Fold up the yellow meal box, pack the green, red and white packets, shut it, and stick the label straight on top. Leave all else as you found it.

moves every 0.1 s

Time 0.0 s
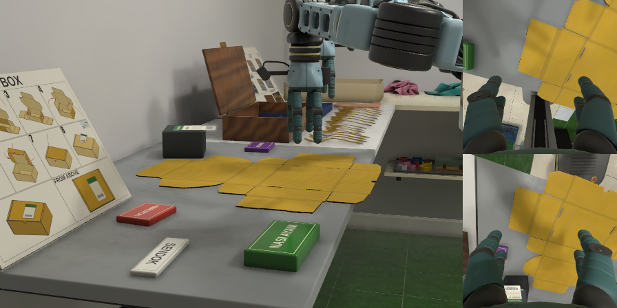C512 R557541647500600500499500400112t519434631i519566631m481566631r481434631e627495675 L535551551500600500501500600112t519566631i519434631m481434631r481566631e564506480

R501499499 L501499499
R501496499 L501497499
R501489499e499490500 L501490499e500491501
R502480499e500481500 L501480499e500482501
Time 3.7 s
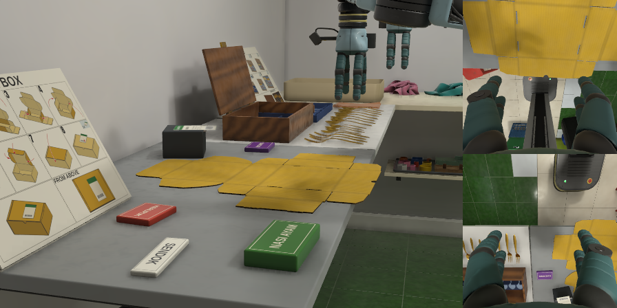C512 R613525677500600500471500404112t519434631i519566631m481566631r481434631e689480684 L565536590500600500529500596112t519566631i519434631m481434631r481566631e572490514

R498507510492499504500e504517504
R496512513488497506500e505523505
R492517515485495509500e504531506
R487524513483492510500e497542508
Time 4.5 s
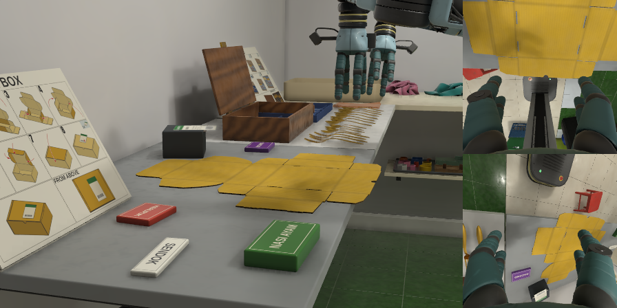C512 R600542681485590460497459409112t519434631i519566631m481566631r481434631e684504688 L565536590500600500529500596112t519566631i519434631m481434631r481566631e572490514

R437534463488468515500e436535499
R431527452494464514500e426523494
R429519447500461514500e420509488
R432510446506459513500e420491483
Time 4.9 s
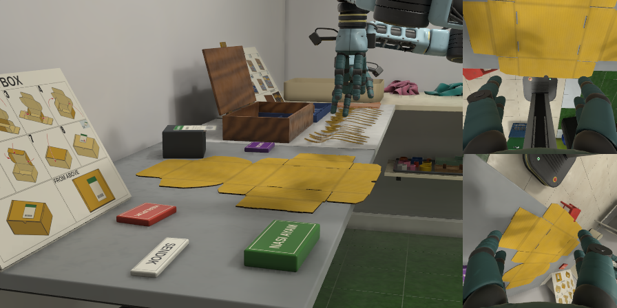C512 R578551666491584447539454420112t519434631i519566631m481566631r481434631e662514687 L565536590500600499529500596112t519566631i519434631m481434631r481566631e572490514

R438501453513459513500e422478478
R447493465520459512500e432465475
R457486481525460510500e442459473
R466480496527463508500e452454472 Le500502501
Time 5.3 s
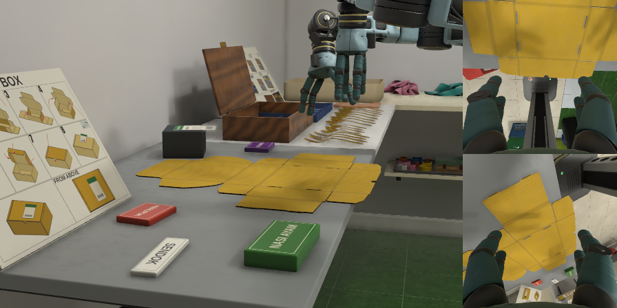C512 R561550656502593463577475441112t519434631i519566631m481566631r481434631e639505679 L565536590500600499529500596112t519566631i519434631m481434631r481566631e572490514

R474475507528467506500e464455473
R480472513526473504500e473460475
R486472515523479503500e480466479
R490476513517485501500e486474482
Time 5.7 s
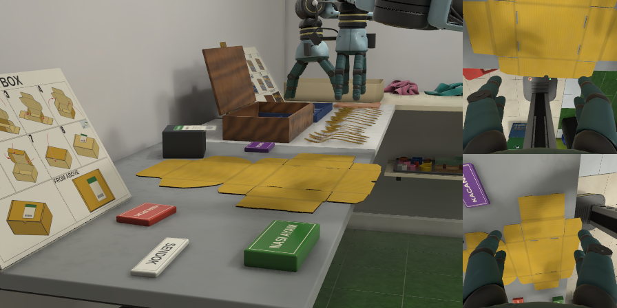C512 R554542660505599491593492463112t519434631i519566631m481566631r481434631e629492671 L565536590500600500529500596112t519566631i519434631m481434631r481566631e572491515

R494483509511491501500
hold
R500497501503498500500
hold
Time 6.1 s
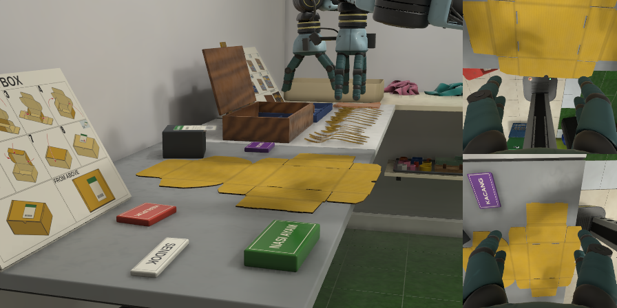C512 R553539662505600498595494468112t519434631i519566631m481566631r481434631e627487668 L565536590500600500529500596112t519566631i519434631m481434631r481566631e572490515

hold
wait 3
R502498498
hold
R502498498
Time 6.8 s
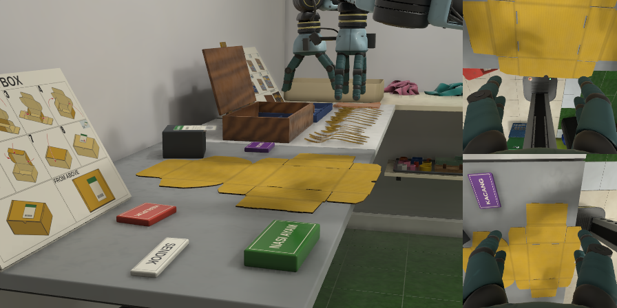C512 R553539662505600498595494468112t519434631i519566631m481566631r481434631e627487668 L565536590500600500529500596112t519566631i519434631m481434631r481566631e572490514

hold
hold
R502515498 L485506487500486500500
R502531498 L469512476499472500500
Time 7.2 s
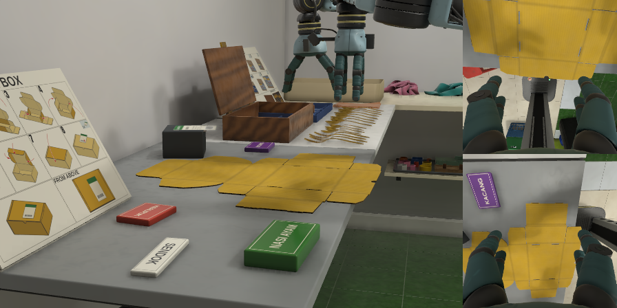C512 R553540662505600498595494468112t519434631i519566631m481566631r481434631e627488668 L564536589500600499526500597112t519566631i519434631m481434631r481566631e572491514

R501544498500500501500 L457517467499460499500
R501545498 L453519464499456499500
R501532499 L452519463498455499500
R502517500 L452518463498456500500
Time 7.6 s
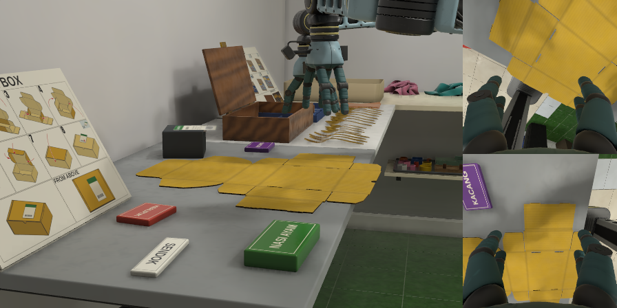C512 R553554662505600498595495468112t519434631i519566631m481566631r481434631e627493670 L547543577502600499473502596112t519566631i519434631m481434631r481566631e572493506

L453518463498456500500
L453519463498456500500
L452519463498455500500
L452519463498455500500
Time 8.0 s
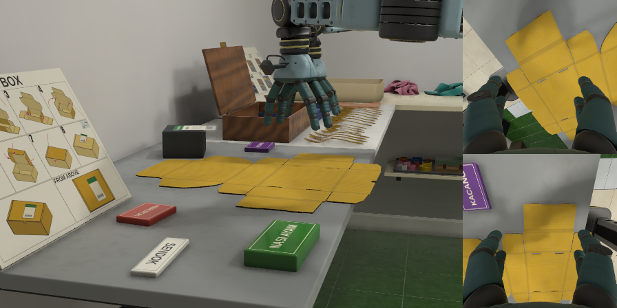C512 R553555662504600498595495468112t519434631i519566631m481566631r481434631e627494670 L531549565504600498430505571112t519566631i519434631m481434631r481566631e572496502

L452519463498455500500
R501499499 L455517465498458501500
L468512475499470501500
hold
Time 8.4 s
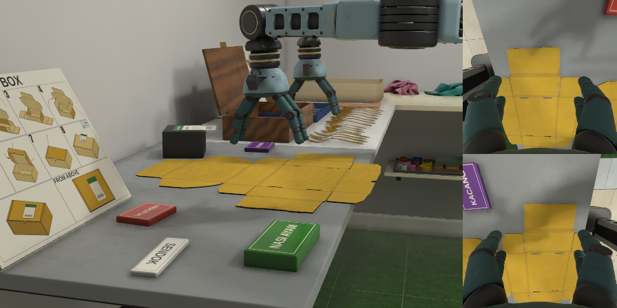C512 R553555662504600498595495468112t519434631i519566631m481566631r481434631e627494670 L518555555506600498406506535112t519566631i519434631m481434631r481566631e571499503

hold
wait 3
L501500499
hold
hold
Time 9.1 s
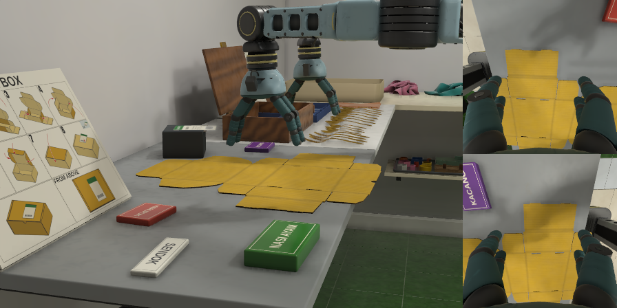C512 R553555662505600498595495468112t519434631i519566631m481566631r481434631e627494670 L517555554505600499406505532112t519566631i519434631m481434631r481566631e571499503

L502499499
hold
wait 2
R502522499500501500500 L501522499
R502545499 L500545500
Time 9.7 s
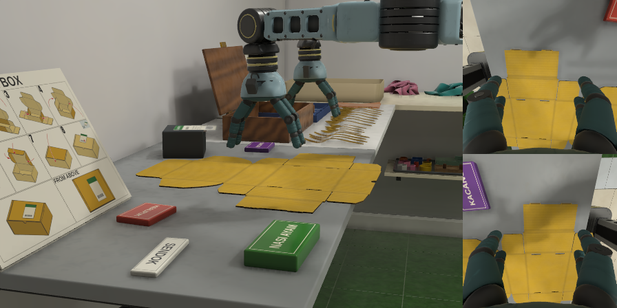C512 R553558662504600498595495468112t519434631i519566631m481566631r481434631e627494670 L517558554505600498406505532112t519566631i519434631m481434631r481566631e571500503

R503563500 L500563500
R502567500500501500500 L500567501
R503558500 L501558501
R503546498 L503546500
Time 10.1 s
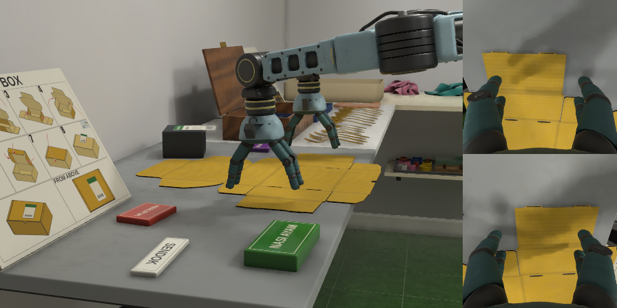C512 R554579662505600498594494467112t519434631i519566631m481566631r481434631e626504669 L516579555506600498406506532112t519566631i519434631m481434631r481566631e572509506

R505528494 L508529502
R507515488 L513515502
R511506479 L517506494
R515502471500499500500 L522502483
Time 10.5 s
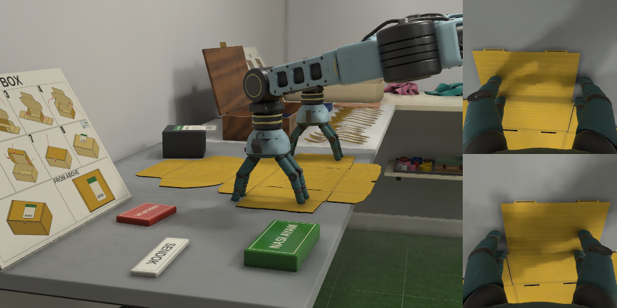C512 R556584658504600498594496467112t519433630i519566631m481566631r481432630e626506669 L520584554504600498406504532112t519567631i519434631m481434631r481568630e572512505

R523501467500498500500e507492508 L530501473500499499500
R531501466t500502501r500503501e512492512 L538501468500498499500t500498501r500497501e507493450
R536501471499498499500 L544501470
R537501478499497499500r500504502 L545500476500498498500r500496502
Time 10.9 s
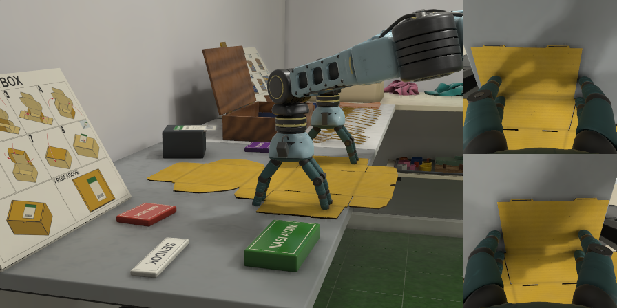C512 R565584648503600499595497468112t519433631i519566631m481566631r481432630e630504673 L531584545503600499405503531112t519567631i519434631m481434631r481568630e574510489

R532501486t500503501 L539501483t500498501
R525499491499498498500r500504502 L529499489t500497501r500495502
R514492496r500505502 L516492494
R505481500t500507500i500494500m500494500r500503501 L504481496t500492500i500506500m500506500r500497501
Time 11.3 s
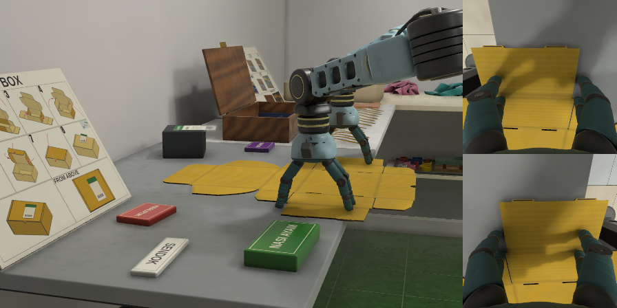C512 R572583645504600499595496470112t519435631i519566631m481566631r481434631e635502677 L540583542504600499405504530112t519565632i519434631m481434631r481565631e577509480

R499463503t500510501i500491502m500491502r500507502 L498463498t500488500i500512500m500512500r500499500
R499452504t500513503i500478505m500478505r500523504 L497452498t500489500i500512500m500512500r500501500
R500460502t500523503i500462502m500462502r500540502 L499460498t500489500i500511500m500511500
R501476501t500501499i500501498m500501498r500504498 L500476499t500490500i500511500m500511500
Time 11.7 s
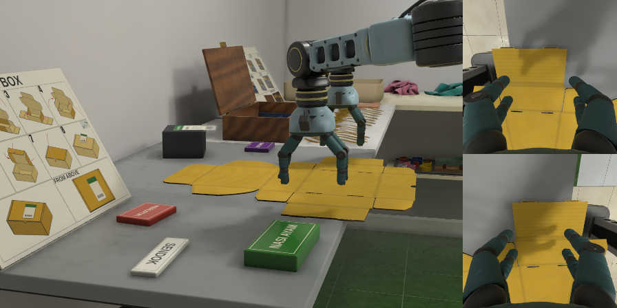C512 R571570646504600498595495470069t519455635i519539635m481539635r481460636e637498678 L539570541505600499405505530086t519550632i519448631m481448631r481566631e578505478

Rt500495497i500510496m500510496r500490496 Lt500491500i500511500m500511500
Rt500495498i500508498m500508498r500491498 Lt500493500i500514501m500514501r500483503
Rt500510500i500485499m500486499r500513499 Lt500497500i500503500m500503500r500495500
Rt500501500i500499500m500499500r500502500 Li500501500m500501500r500491499
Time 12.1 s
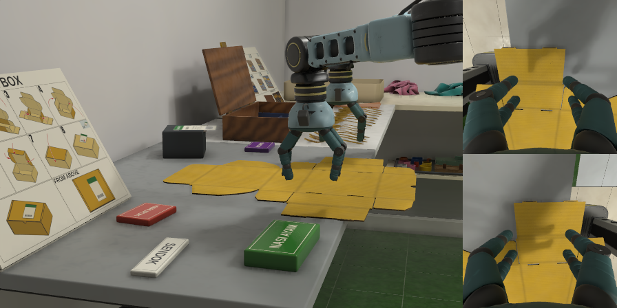C512 R571569647505600498595495470073t519454632i519543633m481543633r481457633e637497678 L539569541505600499405505530068t519543632i519458632m481458632r481557633e578504478

Rt500495499i500508498m500507498r500493498 Lr500494497
Rm500512498 Lr500492498
R501500501t500495499 Li500500499m500500499r500490499
Ri500503499 L501499500t500496499i500506499m500506499r500494501
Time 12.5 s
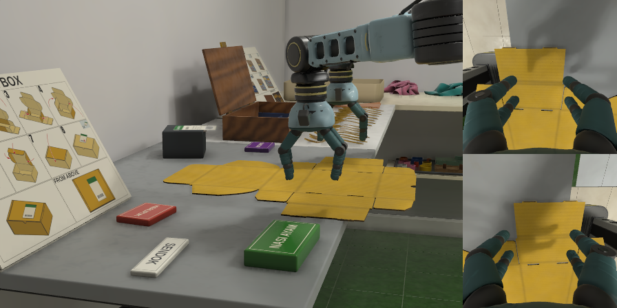C512 R571569647505600498595495470092t519446631i519554631m481553631r481447631e637497678 L539569541505600499405505530069t519543632i519458631m481458631r481548631e578504478

Lt500487499i500520498m500520498r500483502
Lt500499500i500502500m500502500r500496500
Lt500505500i500494500m500494500
Lr500503499
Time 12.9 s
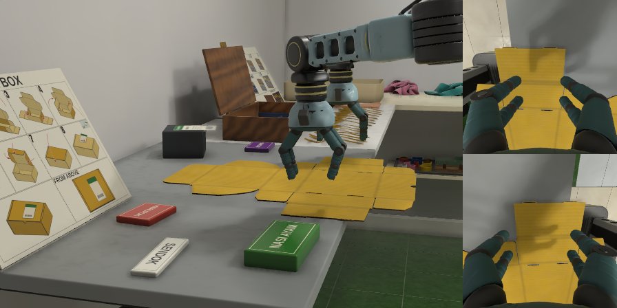C512 R571569647505600498595495470092t519446631i519554631m481554631r481446631e637497678 L539569541505600499405505530062t519540631i519462631m481462631r481542631e578504478

hold
hold
B495500500
B483501499
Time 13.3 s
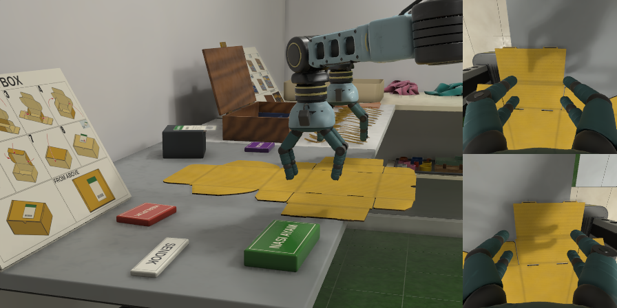C512 R572570647505600498595494470092t519446631i519554631m481554631r481446631e638497678 L540569541506600499405506530069t519543631i519458631m481458631r481542631e578504478

B469501499
B461502498
B464502499
B477501499
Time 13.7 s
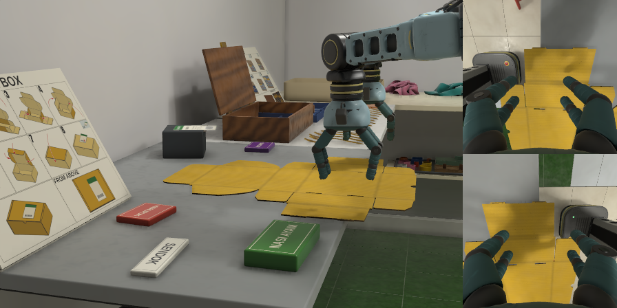C512 R589568641504600499595496470092t519446631i519554631m481554631r481446631e652497673 L556568536504600499405505530069t519543631i519458631m481458631r481543631e592504473

hold
hold
hold
hold
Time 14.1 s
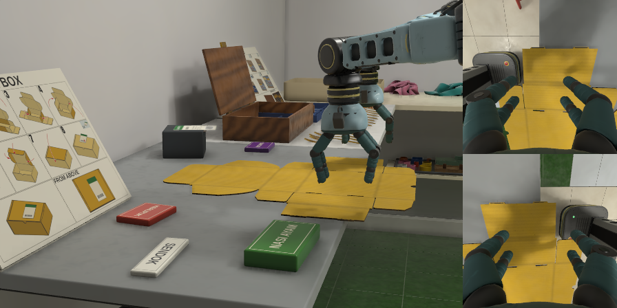C512 R586570642505600498595494470092t519446631i519554631m481554631r481446631e653497672 L554570537506600498405506530069t519543631i519458631m481458631r481543631e593504473

hold
hold
hold
hold
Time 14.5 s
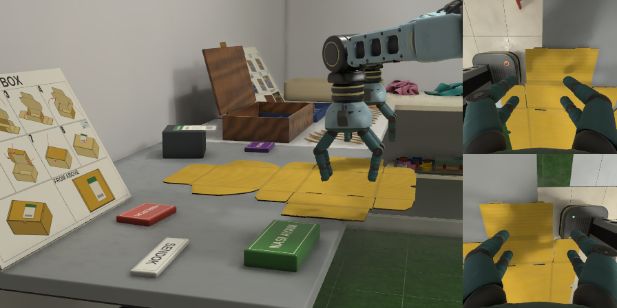C512 R588569642505600498595495470092t519446631i519554631m481554631r481446631e654497673 L555569536505600499405505530069t519543631i519458631m481458631r481543631e593504473

hold
hold
hold
R486502483497500502500t500502501i500496501m500496501r500504501 L518501513502500507500
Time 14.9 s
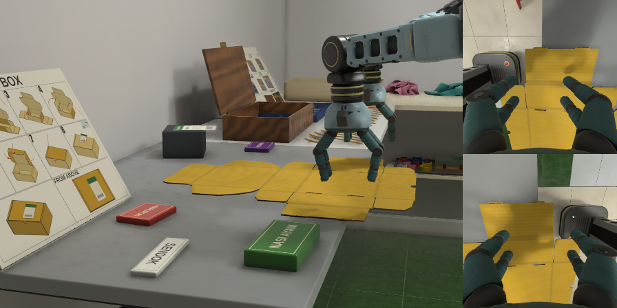C512 R588569642505600498595495470092t519446631i519554631m481554631r481446631e654497673 L555569536505600499405505530069t519543631i519458631m481458631r481543631e593504473

R469504466493500504500t500510501i500484501m500485501r500515501 L535503527504500513500
R457506452490500505500t500503501i500494501m500495501r500505501 L548504537506500518500
R453507447489500506500t500511500i500483500m500483500r500517500 L553504540507500520500
R453507445489500506500t500498499i500505499m500504499r500495499 L555504541507499520500
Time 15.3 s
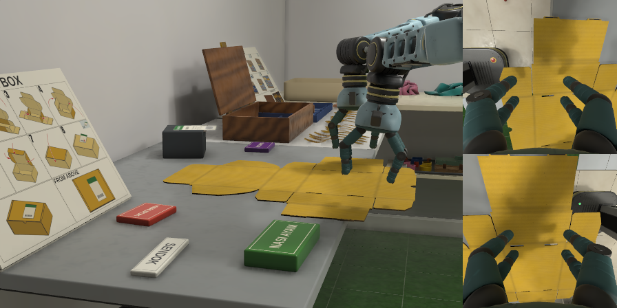C512 R576571629501599489595496470076t519452632i519544632m481544632r481456632e644500665 L567570547487599503405487530069t519543631i519457631m481457631r481543631e594504472

R453507445489500507500t500498499 L556504542508499520500
R452507446489500507500m500509499r500491499 L555504542508500520500
R453510449489500507500 L554505542507500519500e487512545
R454517457490500507500 L550511540507500517500e488514552
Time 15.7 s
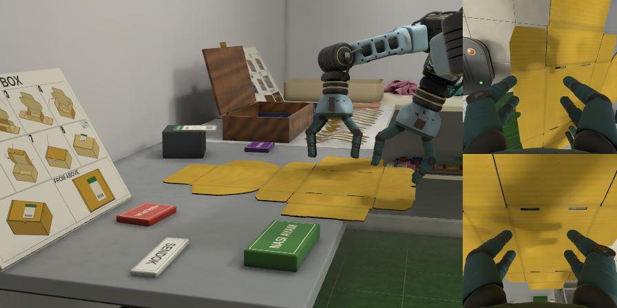C512 R558574609495597476596498471083t519450631i519549631m481549631r481451631e633506652 L586572562462592511412461527069t519543631i519457631m481457631r481543631e590507481

R458525468492500506500 L543519537506500515500
R471528480 L531533532504500510500
R485526490 L518543527
R495518496 L494536522
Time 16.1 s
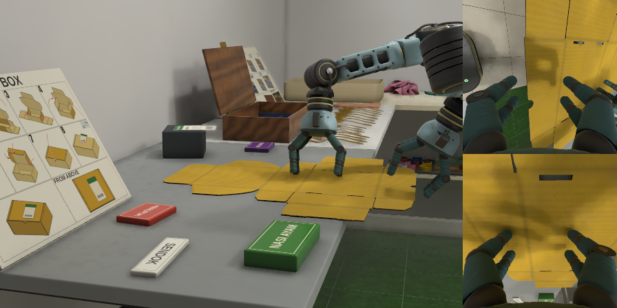C512 R549582602491595470596500471083t519450631i519550631m481549631r481450631e626513637 L595583573452587514417450525069t519543631i519457631m481457631r481543631e588515498

L474519518
L470497512
L476481507
L484469504501500500500e496480495
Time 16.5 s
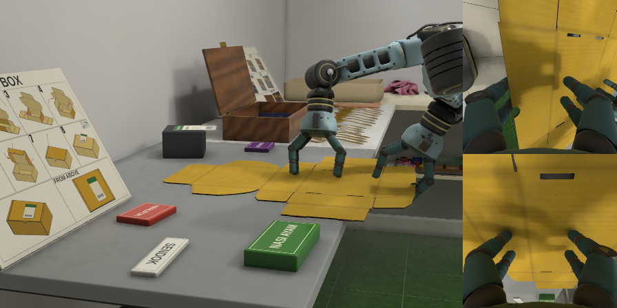C512 R549582602491595471596500471083t518450631i519550630m481549631r481450631e626513636 L587582577452587514417450526072t519543631i519454631m481455631r481543631e589516500

L485463504
L480462506i500504501
L474463508i500506501m500505501
Ri500501501 L467469510i500507501m500506501
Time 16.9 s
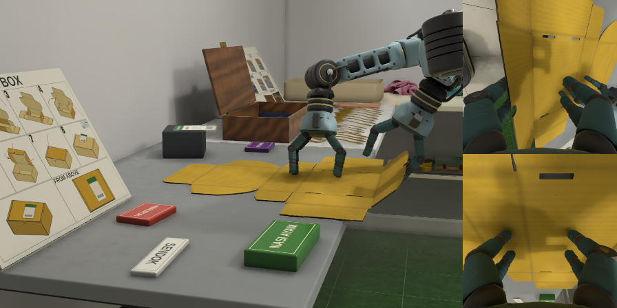C512 R549582602491595471596500471084t519450631i519549630m481549631r481450631e626513635 L583572578452587515417450525074t519543631i519452631m481453631r481543631e588509499

L462477511i500508501
L459487512i500508500m500507500
L459495512i500508500m500508500
Ri500501502 L462504511i500508500
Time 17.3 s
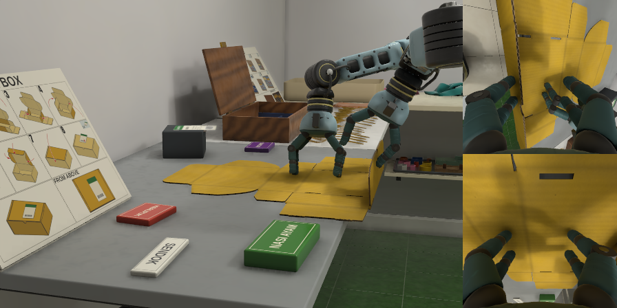C512 R549582602491595471596500471084t519450631i519549631m481549631r481450631e626513635 L569566582453587514417451525070t519543631i519456631m481456631r481543631e587506499

L466509510m500507500
Rt500501501 L473511507i500507500
Rt500501500i500501501 L481511505
L489508503
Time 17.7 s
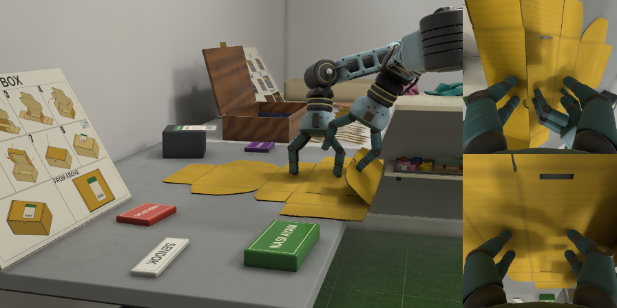C512 R549582602492595471596500471083t518450631i519549632m481549631r481450631e626513635 L561570585453587514417451525068t519543631i519459631m481458631r481543631e587508502

Lm500504501
Ri500502500
Li500504501
Rt500502501i500503500
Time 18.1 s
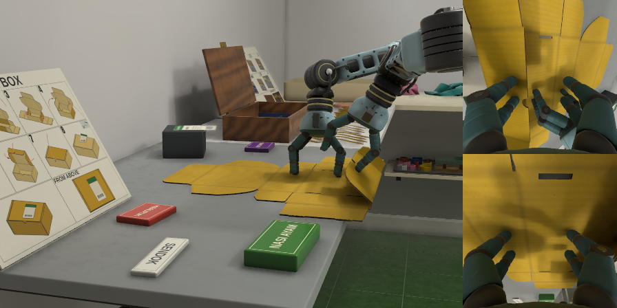C512 R549582602492595471596499471083t518449631i519548632m481549631r481450631e626513635 L561570585453587514417451526069t519543631i519458631m481458631r481543631e587508502

Ri500504500
hold
Ri500504500
Rt500502500i500504500
Ri500504500 Lm500504500
hold
Ri500504500 Li500504500
hold
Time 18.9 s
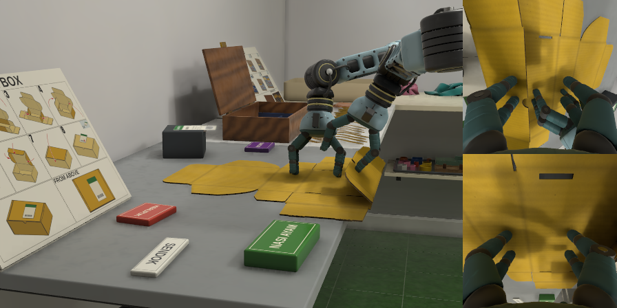C512 R549582602492595471596500471083t519450631i519549631m481549631r481450631e626513635 L561570585453587514417451526069t519543631i519458631m481457631r481543631e587508502

Rt501502500i500505500
hold
Li500503501m500504501
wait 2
L497504500
Rt500502501
hold
Ri500506500
hold
Lm500504500
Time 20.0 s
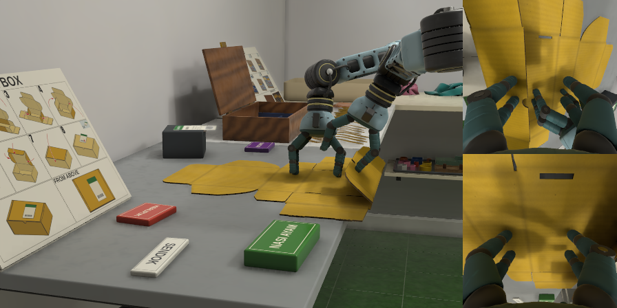C512 R549582602491595471596500471083t519451631i519549631m481549631r481450631e626513635 L561570585453587514417451526069t519543631i519458631m481457631r481543631e587508502

hold
Rt500501500i500506499
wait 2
L499502500i500502500
L503498499
Ri500506500 L510493496m500503500
L518489494
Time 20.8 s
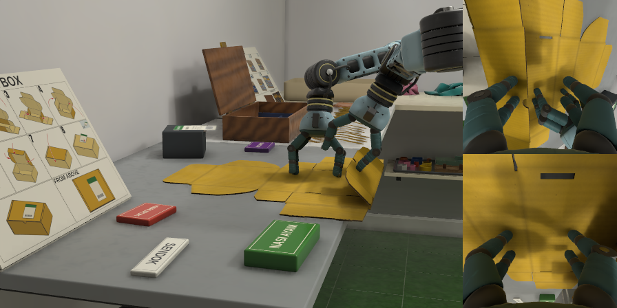C512 R548582602491595471596500471083t519451631i519550631m481549631r481450631e626513635 L562569584453587514417451525068t519543631i519458631m481458631r481543631e587508501

L527488491e499491491
Rt500499501 L532491490
L534497489i500499500
Rt500498501 L534504489m500499500
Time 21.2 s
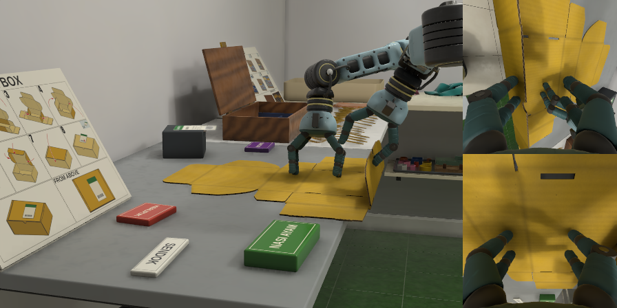C512 R548582603491595471596501471083t518452631i519550631m481549631r481450631e626514636 L571566582452586515417449525067t519543631i519459631m481460631r481543631e587506499

Rt500498500 L528507491i500498500
Ri500504500 L518506494m500498500
Lm500498500
Lm500498500
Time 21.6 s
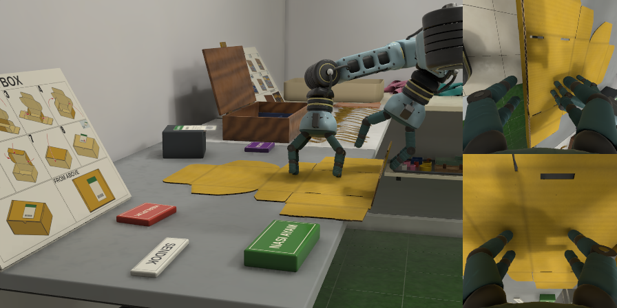C512 R548582603491595471596501471083t518451632i519550631m481549631r481450631e626514636 L578567579452586515417449525069t519543631i519458631m481459631r481543631e587507498

Rt500497500
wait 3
Rt500497499 L499501501
Rt501496499
L499502501
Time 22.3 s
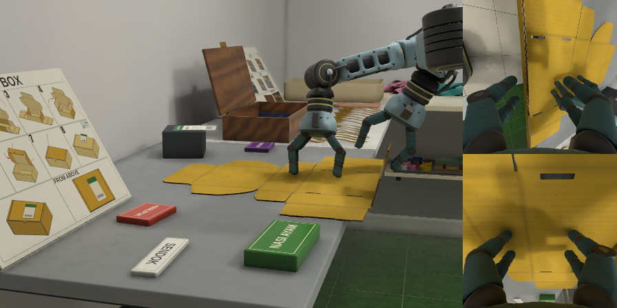C512 R548582602491595471596500471084t518450631i519550631m481549631r481450631e626514636 L578568579452586515417450525069t519543631i519458631m481458631r481543631e587507498

Ri500504501
hold
hold
Rt500499500
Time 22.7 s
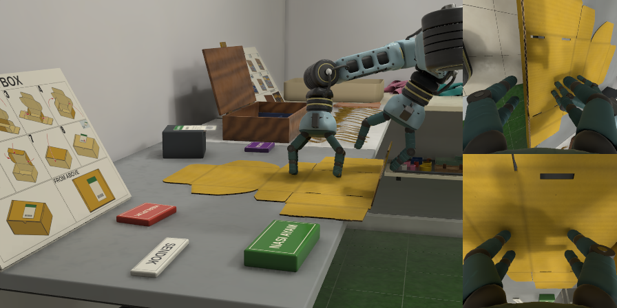C512 R548582602492595471596499471085t519448631i519550632m481549631r481450631e626514635 L578568579452586515417450525069t519543631i519458631m481458631r481543631e587507498

R501507500t500493500i500511499m500507500r500493500 L500497500501499499500t500494500i500506500m500506500r500495500
R501500500t500492500i500512499 L502486497504495496500t500488500i500512500m500512500r500489500
R503494498t500492500i500514499 L503474493508491492500t500488500i500512500m500512500r500489500
R510492490i500511498 L503468488511487488500t500488500i500512500m500512500r500488500
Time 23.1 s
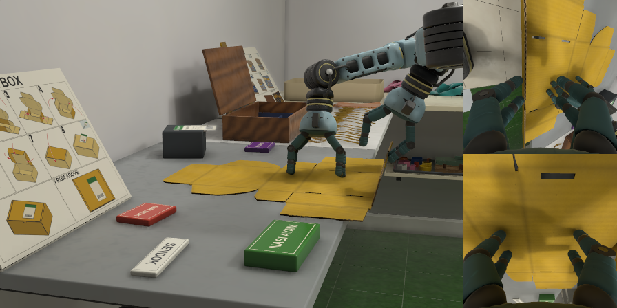C512 R549582602491595471596500471104t519440631i519561631m481556631r481444631e626513636 L579563578456588517413453517047t519532631i519468631m481467631r481533631e587506496

R519492481t500500501i500500499e506490518 L500468484513486487500t500497499i500504499m500504499r500496499
R526496474t500503500i500495500 L494476479514485486500t500489497i500516496m500516496r500483496
R528498471500501500500t500504500 L487485476514485486500t500482495i500527491m500528491r500472491
R529500470 L481493473514485486500t500498501i500503500m500503500r500496500
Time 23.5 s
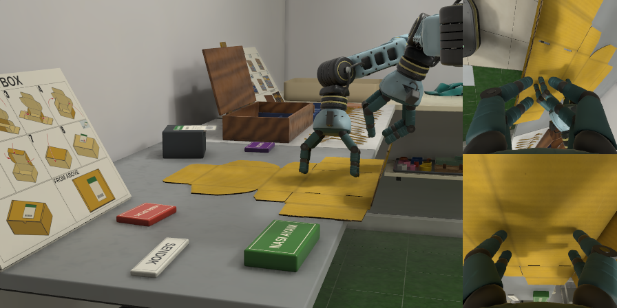C512 R556580594490595471596501470098t519443631i519558631m481556631r481444631e628510643 L577556572466591524406467495013t519517628i519487627m481487627r481513627e589505484

R527501471 L477497471514485486500i500492503m500493503r500507503
R520504480 L476499470514485486500t500509503
R512507489499500500500i500499500 L476499470513485487500
R506506496501500503500 L476499470513485487500
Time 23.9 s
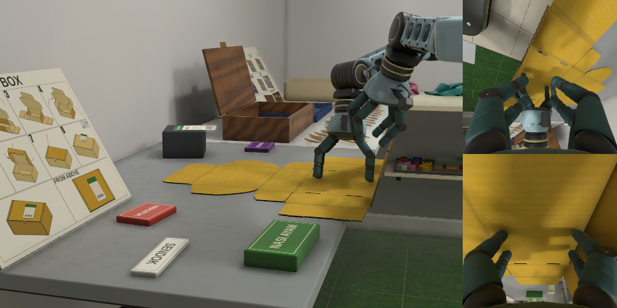C512 R562582588490595471595501470097t519444631i519557631m481556631r481444631e629509645 L569555562476591534404484475034t519525631i519475631m481476631r481524631e595507470

R504503499502500507500 L476499470513484487500i500499500
R504499500503500510500 L476499470514484487500m500499500
R505498499503500512500 L476500470514485487500
R505498499504500513500i500499501 L475500471514485486500
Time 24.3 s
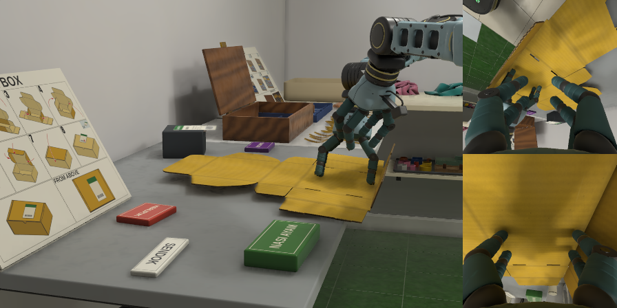C512 R563581587480595474595512470097t519444631i519557630m481556631r481444631e631508648 L561555553483588545409504458034t519525631i519475631m481475631r481525631e602508460

R505498499504500513500i500499501 L475501473514485486500
R504498499503500512500 L474502478513485486500
R504499500502500509500 L473504484513485487500
R502500500501500506500 L471507493513485487500
